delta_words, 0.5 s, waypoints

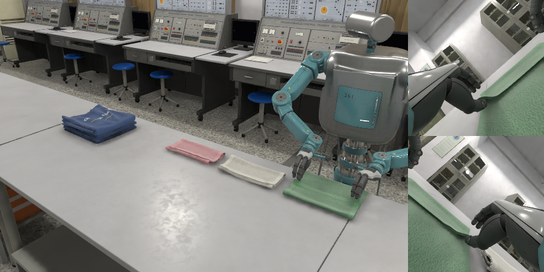R 384 757 1222, -39 70 -60, -38 -72 -58, 30, tips 15 24 124, 21 69 126, 4 70 125. L 566 757 1084, -48 69 -54, 46 72 52, 30, tips 15 -24 124, 21 -69 125, 4 -70 125. Base. Camera 1598, 0 42 91, 100 0 0

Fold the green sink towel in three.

R right 40 up 20 away 53 tipaway 0 close 1t500500500i500500500m500500500 L right 41 up 20 away 54 tipaway 0 open 1t500500500i500500500m500500500 B500500500
